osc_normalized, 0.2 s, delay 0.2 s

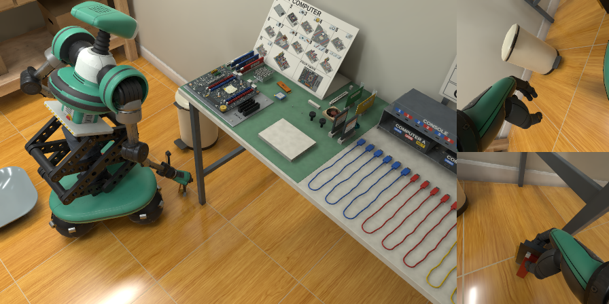R 363 -204 120, 14 31 -94, 74 -66 -11, 22, tips 15 30 124, 23 67 125, 6 66 125, -10 43 56, -22 42 51. L 292 276 304, 25 29 -92, -88 47 -9, 33, tips 15 -23 125, 23 -71 125, 6 -71 126, -10 -40 66, -21 -39 60. Base. Camera -438 -1462 1964, 45 50 -74, 73 -68 -1

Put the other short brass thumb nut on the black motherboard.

[-0.001, 0.005, 0.032, 0.000, 0.000, 0.000, 0.84, 0.000, 0.000, 0.000, 0.000, 0.000, 0.000, 0.000, 0.000, 0.000, 0.000, 0.000, 0.000, 0.000, 0.000, 0.000, 0.000, 0.000, 0.000, 0.000, 0.000, 0.000, 0.31, 0.000, 0.000, 0.000, 0.000, 0.000, 0.000, 0.000, 0.000, 0.000, 0.000, 0.000, 0.000, 0.000, 0.000, 0.000, 0.000, 0.000, 0.000]
